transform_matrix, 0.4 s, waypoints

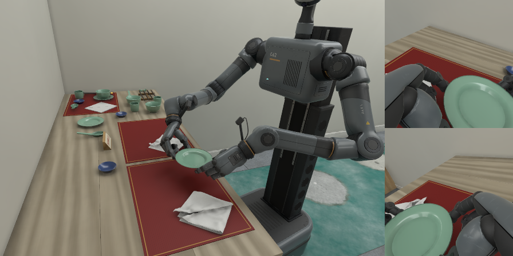R 638 32 856, -24 69 -68, 96 25 -9, 28, tips 17 16 123, 26 76 125, 6 44 74, -13 40 66. L 601 138 856, 25 -69 -68, -91 -41 9, 39, tips 17 -8 123, 27 -84 125, 6 -44 74, -13 -41 65. Base. Camera 1006 688 1319, -48 -77 -42, -86 51 5
right matrix: -0.105 0.964 -0.242 0.638 0.678 0.248 0.692 0.032 0.727 -0.091 -0.680 0.856; gripper: 0.028; thumb: 0.017 0.016 0.123; index: 0.026 0.076 0.125; middle: 0.006 0.044 0.074; ring: -0.013 0.040 0.066
left matrix: 0.343 -0.906 0.247 0.601 -0.594 -0.412 -0.691 0.138 0.728 0.091 -0.680 0.856; gripper: 0.039; thumb: 0.017 -0.008 0.123; index: 0.027 -0.084 0.125; middle: 0.006 -0.044 0.074; ring: -0.013 -0.041 0.065
base: 0.000 0.000 0.000

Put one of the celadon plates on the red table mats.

right matrix: -0.106 0.964 -0.242 0.639 0.678 0.248 0.692 0.031 0.727 -0.090 -0.681 0.845; gripper: 0.027; thumb: 0.017 0.017 0.123; index: 0.026 0.075 0.125; middle: 0.006 0.044 0.073
left matrix: 0.343 -0.906 0.247 0.601 -0.594 -0.413 -0.691 0.137 0.728 0.090 -0.680 0.845; thumb: 0.017 -0.008 0.124; index: 0.028 -0.084 0.125; middle: 0.006 -0.044 0.073
